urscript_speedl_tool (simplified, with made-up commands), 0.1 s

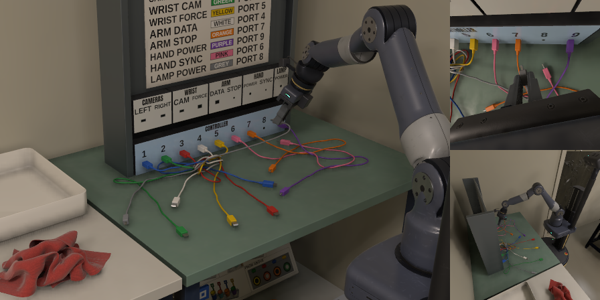R 170 699 1803, -39 89 23, 53 1 85, 12. Base. Camera 795, 1 40 91, 100 -2 0

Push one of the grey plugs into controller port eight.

speedl(in_tool([0.039, 0.054, 0.207, -0.43, -0.05, 0.79]), a=5)
rq_move(255)
set_base([0.000, 0.000, 0.00])
